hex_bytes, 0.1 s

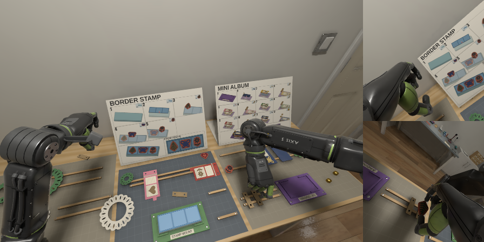R 268 562 264, 0 100 -1, 18 -1 -98, 23, tips 16 20 107, 17 73 108, 6 45 64, -10 43 56, -22 42 51. L -286 380 353, -4 94 34, 9 34 -94, 27, tips 16 -18 106, 16 -76 108, 6 -44 74, -10 -40 66, -22 -39 59. Base. Camera 633, 0 67 74, 100 1 0

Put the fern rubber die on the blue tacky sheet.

7F18017FA80080C800E9A8008008008008008008008008008008008008008008007ED804802800800800B7C8008008008008008008008008008008008008008008007B88F68A6
